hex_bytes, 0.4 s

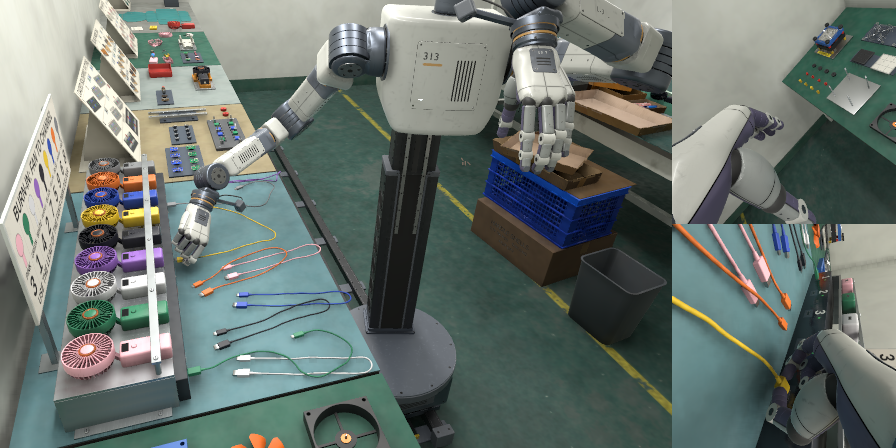R -347 773 1013, -55 79 -26, 36 -5 -93, 4, tips 21 33 106, 19 59 108, 6 45 63, -10 43 56, -22 42 51. L 279 293 691, 0 100 0, -4 0 100, 96, tips 15 12 123, 21 -106 124, 4 -106 125, -13 -107 122, -28 -104 102. Base. Camera 791, 3 54 84, 100 -5 0

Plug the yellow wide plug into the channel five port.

7E982481988A7EC8ACFFF7EE7FD800800800800800800800800800800800800800800800800800800800000800800800800800800800800800800800800800800800800800800
